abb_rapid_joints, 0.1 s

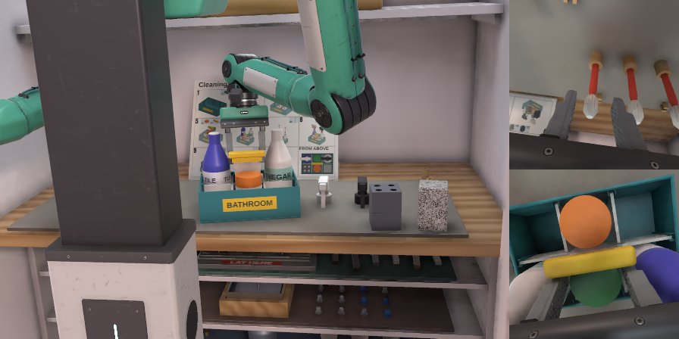R joints 21 9 -41 88 27 -109 31, 467 -72 928, -22 -4 -98, -19 98 0, 61. L joints -3 18 -17 109 9 -76 19, 504 232 944, 43 -3 -90, 6 100 -1, 40. Torso joints 908. Base. Camera -858 -316 1287, 95 16 -28, 15 -99 -5
T_ROB_R: MoveAbsJ [20.6,8.9,-41.2,87.9,26.6,-108.7,30.9], vmax, fine, tool0;
T_ROB_R: g_MoveTo 61.4;
T_ROB_L: MoveAbsJ [-2.9,18.2,-17.1,109.3,8.8,-76.3,19.0], vmax, fine, tool0;
T_ROB_L: g_MoveTo 39.7;
Set_torso [907.7];
Set_base [0.0,0.0,0.0];

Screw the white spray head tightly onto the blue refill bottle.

T_ROB_R: MoveAbsJ [20.6,9.0,-41.1,87.9,26.7,-108.7,30.8], vmax, fine, tool0;
T_ROB_R: g_MoveTo 56.4;
Set_base [0.1,0.0,0.0];
